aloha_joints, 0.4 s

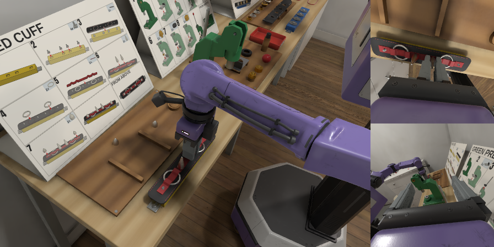R joints 126 39 35 88 61 -73 96, 563 -84 276, 2 100 -7, 98 -3 -22, 94. L joints 140 89 33 111 57 100 -14, 421 441 49, 0 0 -100, -9 -100 0, 14. Torso joints 687. Camera 303 857 574, 23 -67 -71, -91 -41 10
[2.436, 1.558, 0.572, 1.937, 1.000, 1.737, -0.247, 0.15, 2.196, 0.680, 0.618, 1.534, 1.070, -1.272, 1.673, 1.00, 0.687]

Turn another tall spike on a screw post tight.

[2.439, 1.555, 0.567, 1.937, 1.000, 1.735, -0.645, 0.00, 2.196, 0.680, 0.618, 1.534, 1.071, -1.272, 1.674, 1.00, 0.687]
